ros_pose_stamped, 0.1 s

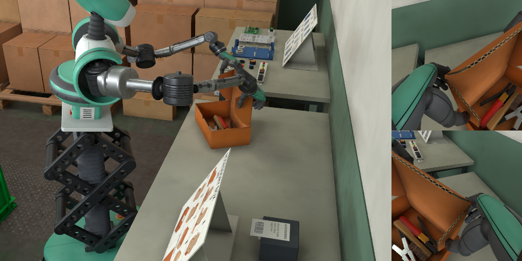R 609 -120 187, -17 43 -89, 94 33 -2, 51, tips 14 15 124, 21 83 125, 4 80 125, -12 77 122, -27 79 110. L 617 113 187, -16 -42 -89, -94 35 0, 59, tips 14 -9 124, 22 -83 125, 4 -83 126, -12 -84 122, -28 -86 109. Base. Camera 8 -1671 993, 21 84 -49, 97 -24 2
right_pose: {position: {x: 0.6089, y: -0.1199, z: 0.1875}, orientation: {x: -0.562, y: -0.793, z: -0.129, w: 0.198}}
right_gripper: {position: 0.0511}
right_thumb: {thumb_x: 0.0139, thumb_y: 0.0152, thumb_z: 0.1243}
right_index: {index_x: 0.0210, index_y: 0.0826, index_z: 0.1254}
right_middle: {middle_x: 0.0040, middle_y: 0.0801, middle_z: 0.1251}
right_ring: {ring_x: -0.0122, ring_y: 0.0772, ring_z: 0.1220}
right_little: {little_x: -0.0273, little_y: 0.0789, little_z: 0.1095}
left_pose: {position: {x: 0.6170, y: 0.1129, z: 0.1869}, orientation: {x: 0.556, y: -0.798, z: 0.132, w: 0.192}}
left_gripper: {position: 0.0593}
left_thumb: {thumb_x: 0.0140, thumb_y: -0.0086, thumb_z: 0.1241}
left_index: {index_x: 0.0215, index_y: -0.0827, index_z: 0.1253}
left_middle: {middle_x: 0.0040, middle_y: -0.0831, middle_z: 0.1257}
left_ring: {ring_x: -0.0124, ring_y: -0.0836, ring_z: 0.1218}
left_little: {little_x: -0.0279, little_y: -0.0857, little_z: 0.1094}
base: {forward: 0.0000, left: 0.0000, turn_left: 0.000}

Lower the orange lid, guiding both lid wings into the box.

right_pose: {position: {x: 0.6006, y: -0.1193, z: 0.1898}, orientation: {x: -0.558, y: -0.799, z: -0.147, w: 0.168}}
right_gripper: {position: 0.0480}
right_thumb: {thumb_x: 0.0149, thumb_y: 0.0152, thumb_z: 0.1243}
right_index: {index_x: 0.0211, index_y: 0.0785, index_z: 0.1253}
right_middle: {middle_x: 0.0040, middle_y: 0.0790, middle_z: 0.1251}
right_ring: {ring_x: -0.0122, ring_y: 0.0750, ring_z: 0.1220}
right_little: {little_x: -0.0273, little_y: 0.0770, little_z: 0.1095}
left_pose: {position: {x: 0.6091, y: 0.1126, z: 0.1906}, orientation: {x: 0.554, y: -0.802, z: 0.154, w: 0.165}}
left_gripper: {position: 0.0561}
left_thumb: {thumb_x: 0.0176, thumb_y: -0.0125, thumb_z: 0.1241}
left_index: {index_x: 0.0215, index_y: -0.0829, index_z: 0.1253}
left_middle: {middle_x: 0.0040, middle_y: -0.0825, middle_z: 0.1257}
left_ring: {ring_x: -0.0123, ring_y: -0.0829, ring_z: 0.1217}
left_little: {little_x: -0.0279, little_y: -0.0855, little_z: 0.1094}
base: {forward: -0.0001, left: -0.0001, turn_left: 0.000}
